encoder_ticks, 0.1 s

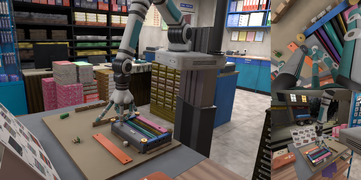R joints -31 47 110 0 23 -80, 473 245 95, 0 0 -100, -34 94 0, 0, tips 0 -5 142, 110 -36 132, 6 5 143, -6 5 144, -109 -35 133. Torso joints 886. Base. Camera 689 1080 485, -30 -91 -27, -95 31 2
1700,2584,3300,2048,2306,1143,0,0,-5,142,110,-36,132,6,5,143,-6,5,144,-109,-35,133,886,0,0,2048

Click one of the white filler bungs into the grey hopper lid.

1700,2587,3298,2048,2305,1143,0,0,-7,143,105,-34,135,5,8,145,-5,7,145,-108,-35,133,886,0,0,2048
